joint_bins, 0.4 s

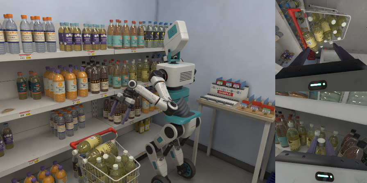R joints 38 51 2 135 58 -74 24, 518 -239 1151, 91 37 -21, 38 -93 0, 30. L joints -57 18 94 134 -122 100 -121, 44 625 867, 12 43 -90, -98 -11 -19, 106. Torso joints 279. Base. Camera -947 1375 1423, 70 -66 -28, -68 -73 3

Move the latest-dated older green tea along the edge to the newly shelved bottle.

155 117 92 93 79 126 135 1 128 128 128 128 128 128 128 210 128 128 128 128
